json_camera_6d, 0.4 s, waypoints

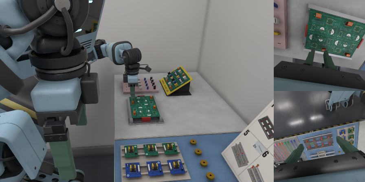R -100 81 325, 0 88 47, -10 -46 88, 110. L -22 19 1036, 0 89 46, 10 46 -88, 29. Base. Camera 570, 1 -88 -47
{"right": {"position": [-0.100, 0.081, 0.325], "rotation": [-0.995, 0.041, -0.087, -0.096, -0.464, 0.881], "gripper": 0.110}, "left": {"position": [-0.022, 0.019, 1.036], "rotation": [0.995, -0.048, 0.082, 0.095, 0.461, -0.882], "gripper": 0.029}, "base": [0.000, 0.000, 0.000]}

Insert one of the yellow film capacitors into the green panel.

{"right": {"position": [-0.100, 0.081, 0.325], "rotation": [-0.995, 0.041, -0.087, -0.096, -0.463, 0.881], "gripper": 0.110}, "left": {"position": [-0.020, -0.034, 1.159], "rotation": [0.995, -0.048, 0.082, 0.095, 0.462, -0.882], "gripper": 0.029}, "base": [0.000, 0.000, 0.000]}
